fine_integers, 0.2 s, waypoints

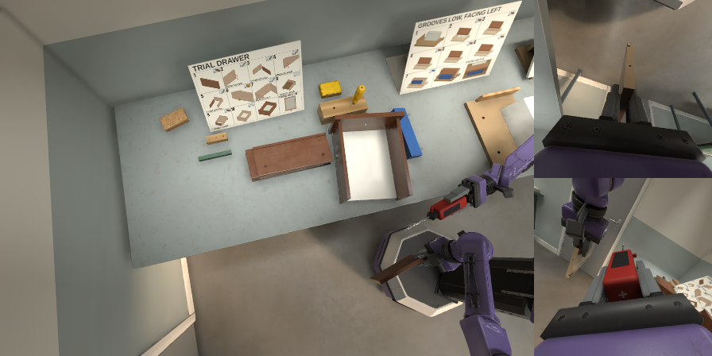R 391 -93 1029, 61 79 0, 61 -47 64, 46. L 400 104 954, 22 28 -93, -79 62 0, 17. Base. Camera 874 292 2008, 11 -22 -97, -91 -41 -1
39085,-9258,102934,-14659,-15296,-21069,4619,40003,10371,95441,-12304,25202,2253,1653,0,0,0

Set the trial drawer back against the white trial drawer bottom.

38958,-9217,103011,-14675,-15238,-21217,3626,39932,10395,95525,-12291,25163,2264,5,-1283,71,-1167
